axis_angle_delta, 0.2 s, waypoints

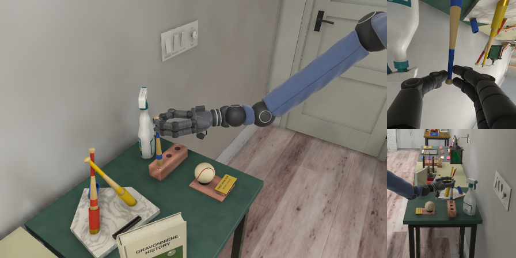R 737 -586 225, 95 33 -1, -33 95 0, 8, tips 0 -19 176, 15 10 178, -15 13 178. Base. Camera 510 209 758, 12 -82 -56, -99 -15 1

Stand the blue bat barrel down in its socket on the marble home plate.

position: 0.0 0.0 1.1; gripper: 0.0; thumb: 0.0 2.5 -1.2; index: 0.0 -1.7 -0.9; middle: 0.0 -1.9 -0.8
base: 0.0 0.0 0.0
